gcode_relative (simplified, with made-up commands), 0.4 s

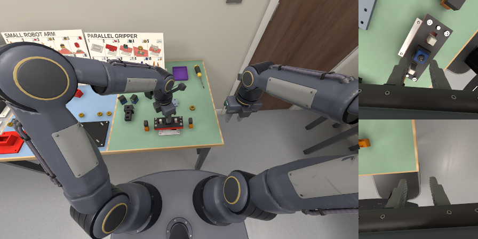R 337 -249 172, 0 0 -100, 0 -100 0, 40. L 409 28 109, 0 0 -100, -90 -43 0, 40. Base. Head -4 58. Camera 41 -6 671, 53 -4 -85, -7 -100 0

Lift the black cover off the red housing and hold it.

T2 G91 G1 X-2.2 Y-5.5 Z-26.9 A-0.2 B0.1 C-20.8 S40.1
